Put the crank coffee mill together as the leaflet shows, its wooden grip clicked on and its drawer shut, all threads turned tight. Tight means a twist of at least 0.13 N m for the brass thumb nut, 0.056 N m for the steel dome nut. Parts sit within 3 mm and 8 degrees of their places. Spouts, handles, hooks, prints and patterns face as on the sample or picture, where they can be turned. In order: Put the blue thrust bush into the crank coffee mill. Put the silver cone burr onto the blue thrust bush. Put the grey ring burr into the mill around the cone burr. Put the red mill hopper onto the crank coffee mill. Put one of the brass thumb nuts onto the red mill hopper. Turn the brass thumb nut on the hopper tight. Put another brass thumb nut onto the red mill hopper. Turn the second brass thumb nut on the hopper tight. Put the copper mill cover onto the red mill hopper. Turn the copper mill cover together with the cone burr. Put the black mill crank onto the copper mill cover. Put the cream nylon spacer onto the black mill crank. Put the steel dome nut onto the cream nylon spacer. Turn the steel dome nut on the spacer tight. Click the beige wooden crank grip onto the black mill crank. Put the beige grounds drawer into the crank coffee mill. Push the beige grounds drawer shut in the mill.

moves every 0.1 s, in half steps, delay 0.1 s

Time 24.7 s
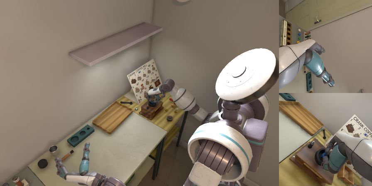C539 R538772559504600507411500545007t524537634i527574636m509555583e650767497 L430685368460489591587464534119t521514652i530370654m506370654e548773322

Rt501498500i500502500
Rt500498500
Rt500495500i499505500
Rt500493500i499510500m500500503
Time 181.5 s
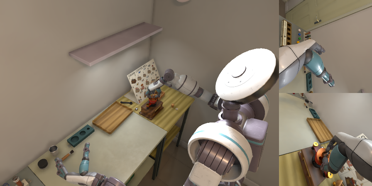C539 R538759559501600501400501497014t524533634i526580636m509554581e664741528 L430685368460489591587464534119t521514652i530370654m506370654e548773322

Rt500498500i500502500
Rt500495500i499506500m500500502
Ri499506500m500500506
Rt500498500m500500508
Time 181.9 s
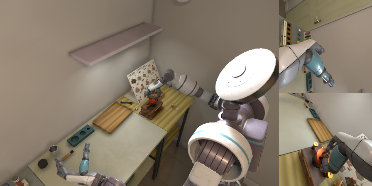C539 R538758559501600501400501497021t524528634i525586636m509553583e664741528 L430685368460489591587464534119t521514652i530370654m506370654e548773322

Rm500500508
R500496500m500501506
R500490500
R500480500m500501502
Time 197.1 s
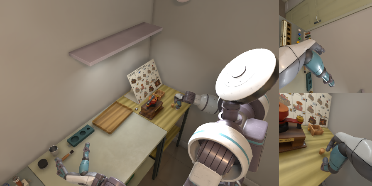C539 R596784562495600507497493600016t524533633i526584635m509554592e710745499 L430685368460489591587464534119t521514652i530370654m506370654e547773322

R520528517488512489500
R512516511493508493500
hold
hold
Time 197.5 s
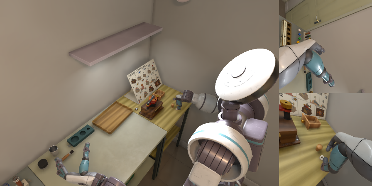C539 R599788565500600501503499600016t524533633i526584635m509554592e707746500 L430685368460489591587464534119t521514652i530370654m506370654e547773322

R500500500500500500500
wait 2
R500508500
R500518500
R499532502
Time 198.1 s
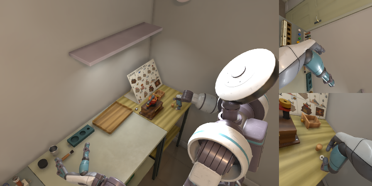C539 R599789565500600501503499600016t524533633i526584635m509554592e707747499 L430685368460489591587464534119t521514652i530370654m506370654e547773322

R499538502
R499534502
R500524500
hold
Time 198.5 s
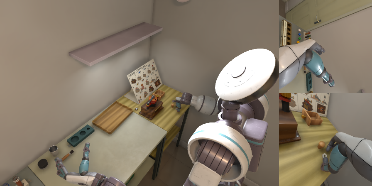C539 R599796565500600501503499600016t524533633i526584635m509554592e707749497 L430685368460489591587464534119t521514652i530370654m506370654e547773322

hold
R500500500
hold
Rt500501500i500498500
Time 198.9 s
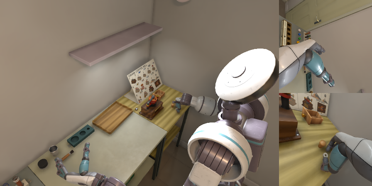C539 R599797565500600501503499600016t524533633i526584635m509554592e707749497 L430685368460489591587464534119t521514652i530370654m506370654e547773322

Rt500505500i500495500
hold
Ri500495500
Ri500495500
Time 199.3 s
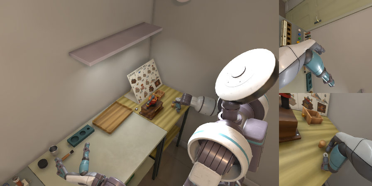C539 R599797565500600501503499600009t524537633i526579635m509554592e707749497 L430685368460489591587464534119t521514652i530370654m506370654e547773322

Ri501495500
Rt500501500i501495500
Rt500498500i500499500
Rt500501499i500499499m500500499
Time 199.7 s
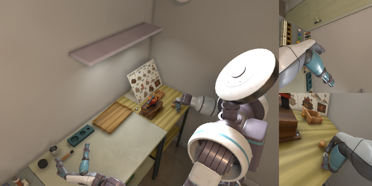C539 R599797565500600501503499600006t524538633i527575636m509554592e707749497 L430685368460489591587464534119t521514652i530370654m506370654e547773322

Ri500498498m500500497
Rt501504499i501496499m500499496
Rm500500496
Rm500500496
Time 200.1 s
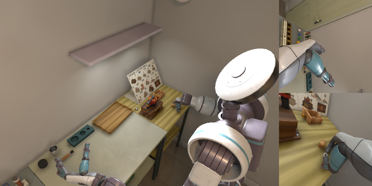C539 R599797565500600501503499600005t524538633i527574635m509554589e707749497 L430685368460489591587464534119t521514652i530370654m506370654e547773322

Rt500504499i500496499m500500497
Rt500505498i500495498m500500496
R500500500t500506498m500500496
R500492500
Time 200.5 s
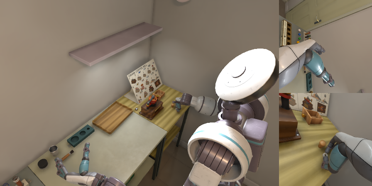C539 R599797565500600501503499600005t524538633i527573635m509554585e707749497 L430685368460489591587464534119t521514652i530370654m506370654e547773322

R498482499502498501500t500507498i501494498m500500497e505490506
R495470497507496505500e515486503
R490460493514492508500t501506498m500501497e522486496
R478450482521488512500e524490490
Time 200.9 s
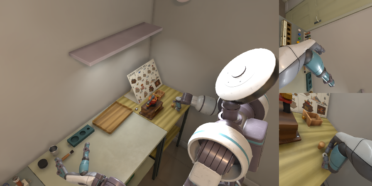C539 R598792565498600504501496600004t524539633i527573636m509554581e709747497 L430684368460489591587465534119t521514652i530370654m506370654e548773322

R465438477527484514500
R449430471528482515500
R438424470528480512500
R428424471525480510500e478506517
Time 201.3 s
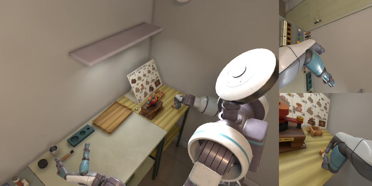C539 R589779560488597521491477597005t524539634i527573636m509555579e711746496 L430684368460489591587464534119t521514652i530370654m506370654e548773322

R422426474520480507500e464506531
R419426482513480502500e448506542
R417426485507480497500e431506552
R413430492500480493500e414502562
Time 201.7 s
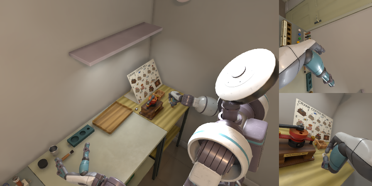C539 R573763556481593531479465591005t524539634i527573636m509555579e700748504 L430684368460489591587464534119t521514652i530370654m506370654e547773322

R409436497494480488500e399504563
R408440506488480486500e382508556
R410450510480478483500e375504556
R418462513477480481500e383492554
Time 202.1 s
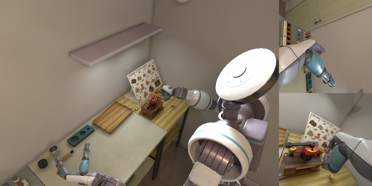C539 R555751556486596524464473589005t524539634i527573636m509555579e677749516 L430685368460489591587464534119t521514652i530370654m506370654e548773322

R428472515475482480500
R444488514477484484500
R460500511479486488500
R475504507486492492500
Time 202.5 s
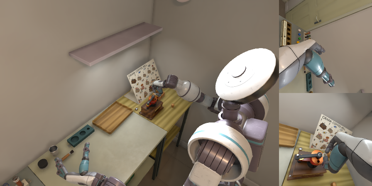C539 R542747558497600506450493587005t524539634i527573636m509555579e659746524 L430685368460489591587464534119t521514652i530370654m506370654e548773322

R487502505492496497500
R494504501
hold
R500498500500500500500
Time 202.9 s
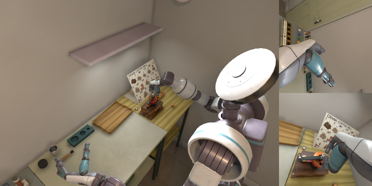C539 R539747559500600501448499585005t524539634i527573636m509555579e656745525 L430685368460489591587464534119t521514652i530370654m506370654e548773322

hold
hold
hold
R502506504499500502500
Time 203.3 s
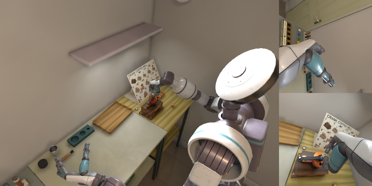C539 R539747559500600501448499585005t524539634i527573636m509555579e656745525 L430685368460489591587464534119t521514652i530370654m506370654e548773322

R503514507497498500500
R504520505
R500520503
R500520500
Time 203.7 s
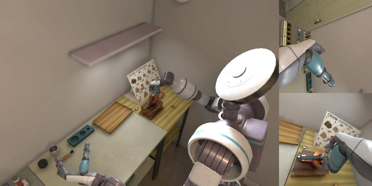C539 R540750559500600499447500585005t524539634i527573636m509555579e657746525 L430685368460489591587464534119t521514652i530370654m506370654e548773322

R498518499m500501499
R498512499t501504498i501497498m500501500
Rt501503499m500500502
Rt501504498
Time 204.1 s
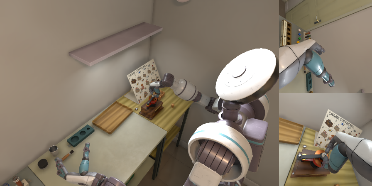C539 R540753559500600500447500585005t524539634i527573635m509556579e658747524 L430684368460489591587464534119t521514652i530370654m506370654e548773322

hold
R500500500t500503498
Rt500501500i500499500m500500499
Rt500499500i500501500
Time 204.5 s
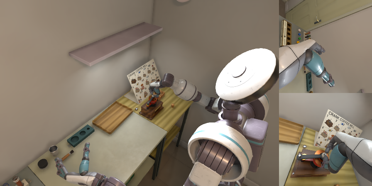C539 R540753559500600500447500585005t524539633i527573635m509555581e658747524 L430685368460489591587464534119t521514652i530370654m506370654e548773322

hold
Rt500499500i500502500
Rt500497500i499506500m500499505
Rt500494500i499509500m500500507
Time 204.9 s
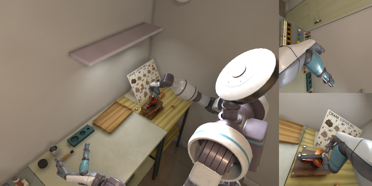C539 R540753559500600500447500585007t524537634i527575635m509555581e658747524 L430685368460489591587464534119t521514652i530370654m506370654e548773322

Rt500491502i498511500m500500507
Rt500494501m500500507
Rt500498500m500500506
hold
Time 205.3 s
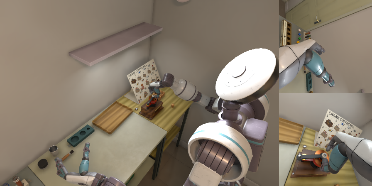C539 R540753559500600500447500585020t524530635i525586635m509554590e658747524 L430685368460489591587464534119t521514652i530370654m506370654e548773322

R500492500t500501499
R500484500500502503500m500500501
R496474499504506505500
R488472499507512507500
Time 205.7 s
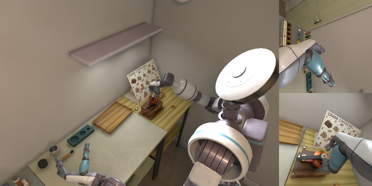C539 R539750560498600501448498586019t524531634i525586635m509555593e657746524 L430685368460489591587464534119t521514652i530370654m506370654e548773322

R472478498511518513500
R457494499514524515500
R438518498512528514500
R424538500508532513500
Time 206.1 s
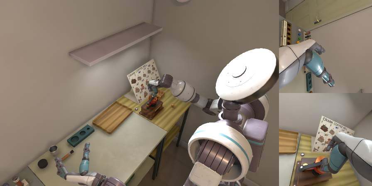C539 R531748560489599509463487592019t524531634i525586635m509555593e649751520 L430684368460489591587464534119t521514652i530370654m506370654e548773322

R418558501503532507500e415528464
R421572501497530500500e411522466
R430582502492526494500e413516468
R437592502489522492500e418512467
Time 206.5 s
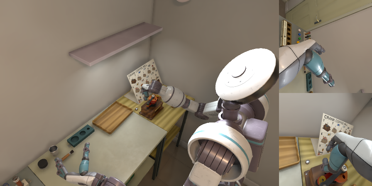C539 R515762560490599509483489598019t524531634i525586635m509555593e631756513 L430685368460489591587464534119t521514652i530370654m506370654e547773322

R449592503490520490500e429508469
R460592501490518490500e441506473
R472582502491514491500
R480564501493510493500
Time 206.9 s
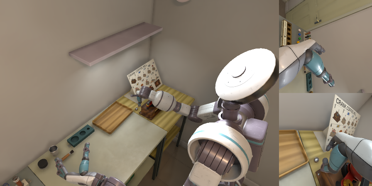C539 R507780560498600502496498600019t524531634i525586635m509555593e619757508 L430685368460489591587464534119t521514652i530370654m506370654e547773322

R490544500
R494528501500502497500
R499514502
R498504499500502500500
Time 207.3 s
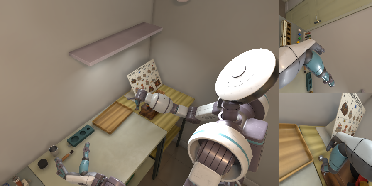C539 R505787561501600501498499600019t524531634i525586635m509555593e616757506 L430685368460489591587464534119t521514652i530370654m506370654e547773322

hold
hold
hold
R500508500
R500518500500498500500
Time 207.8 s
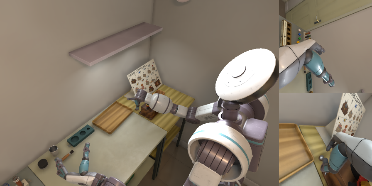C539 R505787560500600501499499600019t524531634i525586635m509555593e615757505 L430685368460489591587464534119t521514652i530370654m506370654e547773322

R498532499
R497538500
R498536499
R500524500
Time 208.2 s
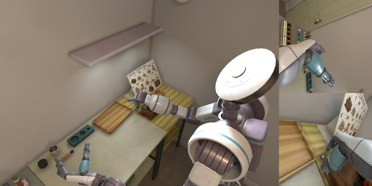C539 R505792560501600500498500600019t524531634i525586635m509555593e616758504 L430685368460489591587464534119t521514652i530370654m506370654e548773322

R500512500
hold
hold
hold
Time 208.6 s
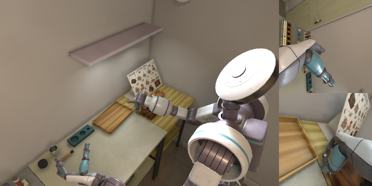C539 R505796560500600501498499600019t524531634i525586635m509555593e616759503 L430685368460489591587464534119t521514652i530370654m506370654e547773322

Rt500503500i500496500
Rt500505500i500495500
Ri500495500
Ri501495500
Ri501495500
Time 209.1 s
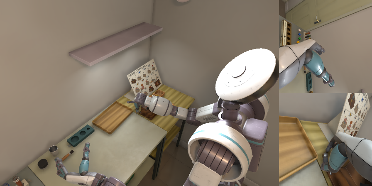C539 R505796560500600501498499600012t524535634i526580636m509555593e616759503 L430685368460489591587464534119t521514652i530370654m506370654e547773322

Rt500501500i501495500
Rt500502500i500495500
Rt500503500i500495500
Rt500499500i500499500
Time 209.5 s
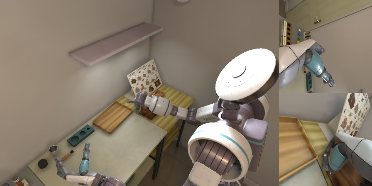C539 R505796560500600501498499600008t524537634i526575636m509555593e616759503 L430685368460489591587464534119t521514652i530370654m506370654e547773322

Rt501501498i501498498m500500499
Rt501503497i501496497m500500496
Rt501505497i501495497
Rm500500496
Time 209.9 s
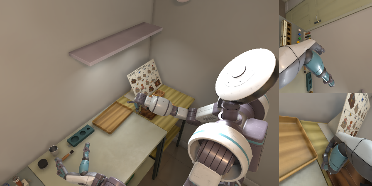C539 R505796560500600501498499600008t524536633i527575635m509555590e616759503 L430685368460489591587464534119t521514652i530370654m506370654e547773322

Rt501506498i501494498m500500496
Rm500500496
Rm500500496
hold
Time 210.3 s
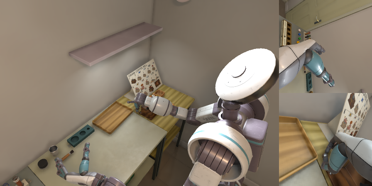C539 R505796560500600501498499600008t524536633i527575636m509555585e616759503 L430685368460489591587464534119t521514652i530370654m506370654e547773322

R502496501m500500496
R502488501
R503472500502498501500m500500496
R503454500504496505500e514494515
